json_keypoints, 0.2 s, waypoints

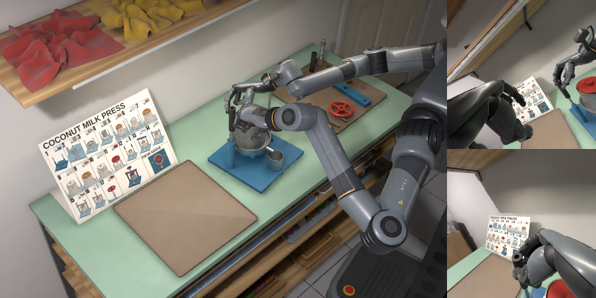R 637 255 1055, 1 74 -68, 100 4 6, 14, tips 17 30 124, 25 62 124, 6 60 124, -14 43 56. L 489 399 1162, 34 0 -94, -94 0 -34, 24, tips 17 -18 124, 26 -74 125, 6 -44 75, -13 -40 66. Base. Camera -144 1377 2236, 42 -57 -70, -81 -59 0
{"right": {"points": [635.7, 166.6, 1136.5, 619.8, 254.2, 1054.2, 653.9, 255.6, 1056.3], "thumb": [16.9, 30.4, 123.5], "index": [24.9, 62.1, 123.9], "middle": [5.6, 60.2, 123.9], "ring": [-13.5, 42.5, 56.2]}, "left": {"points": [448.6, 399.5, 1275.3, 468.6, 399.3, 1154.9, 509.9, 399.1, 1169.8], "thumb": [16.7, -18.4, 123.6], "index": [26.0, -73.9, 124.8], "middle": [5.6, -43.9, 74.9], "ring": [-13.1, -40.4, 66.4]}, "base": [0.0, 0.0, 0.000]}

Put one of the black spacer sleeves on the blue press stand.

{"right": {"points": [634.9, 166.1, 1105.2, 626.1, 254.1, 1023.4, 646.3, 254.9, 1024.7], "thumb": [18.0, 47.9, 118.3], "index": [23.9, 53.7, 121.5], "middle": [5.6, 49.3, 118.3], "ring": [-13.4, 42.6, 56.1]}, "left": {"points": [448.5, 399.4, 1275.3, 468.2, 399.2, 1154.9, 510.1, 399.0, 1169.9], "thumb": [16.8, -17.8, 123.6], "index": [25.4, -73.5, 124.8], "middle": [5.6, -43.9, 75.0], "ring": [-13.2, -40.4, 66.5]}}
